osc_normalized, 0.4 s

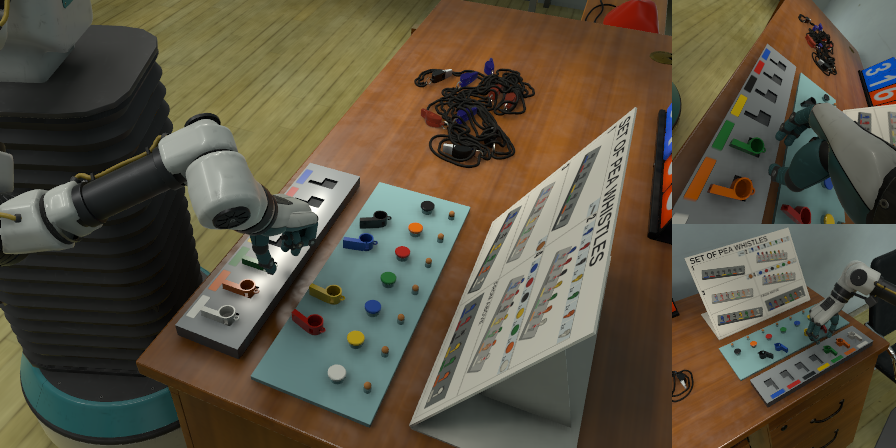R 448 -322 60, 3 0 -100, 48 88 1, 33, tips 15 23 124, 24 71 126, 7 71 126, -10 40 62, -22 39 55. Camera 570 -971 701, -5 75 -66, 100 7 0

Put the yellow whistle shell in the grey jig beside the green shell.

[0.344, -0.152, -0.016, -0.006, 0.025, 0.083, 0.31, 0.000, 0.000, 0.000, -0.006, -0.002, 0.000, 0.000, 0.000, 0.000, -0.003, 0.006, 0.007, -0.002, 0.000, 0.015]
